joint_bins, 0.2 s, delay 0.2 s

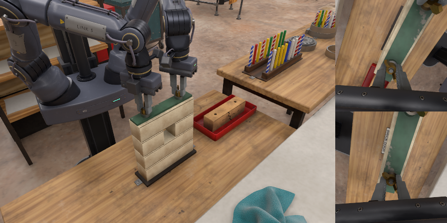R joints -26 49 15 71 -28 75 -71, 495 52 302, -1 0 -100, 88 48 -1, 20. L joints 0 26 12 94 -27 68 -36, 474 190 302, -1 0 -100, -86 -51 0, 20. Torso joints 530. Base. Camera 1056 -185 734, -70 39 -60, 52 85 -5

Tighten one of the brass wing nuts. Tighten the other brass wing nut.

123 127 119 128 135 126 169 1 134 129 136 128 124 129 86 1 128 128 128 128
